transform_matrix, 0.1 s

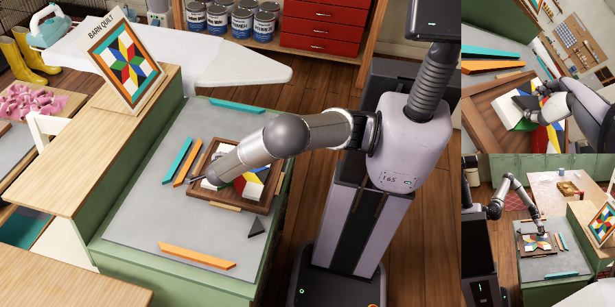R 90 -496 925, -23 -7 -97, -94 -23 24, 28, tips 13 19 104, 20 60 105, 5 59 105, -8 36 47. Base. Camera 870 -234 1846, -67 -19 -71, -27 96 0
matrix: 0.237 -0.943 -0.234 0.090 -0.971 -0.228 -0.066 -0.496 0.009 0.243 -0.970 0.925; gripper: 0.028; thumb: 0.013 0.019 0.104; index: 0.020 0.060 0.105; middle: 0.005 0.059 0.105; ring: -0.008 0.036 0.047
base: 0.000 0.000 0.000

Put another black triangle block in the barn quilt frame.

matrix: 0.039 -0.960 -0.277 0.116 -0.999 -0.036 -0.015 -0.460 0.004 0.277 -0.961 0.924; gripper: 0.013; thumb: 0.014 0.034 0.100; index: 0.019 0.052 0.104; middle: 0.005 0.051 0.103
